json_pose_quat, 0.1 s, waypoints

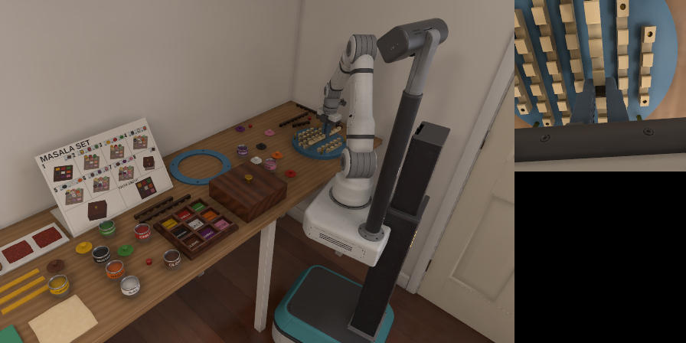R 330 -360 936, 0 0 -100, -97 26 0, 11. Base. Camera -231 1211 1859, 42 -70 -58, -84 -54 5
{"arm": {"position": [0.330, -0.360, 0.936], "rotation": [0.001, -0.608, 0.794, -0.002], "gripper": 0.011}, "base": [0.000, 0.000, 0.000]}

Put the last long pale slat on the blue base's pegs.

{"arm": {"position": [0.330, -0.360, 0.906], "gripper": 0.000}, "base": [0.001, 0.000, 0.001]}
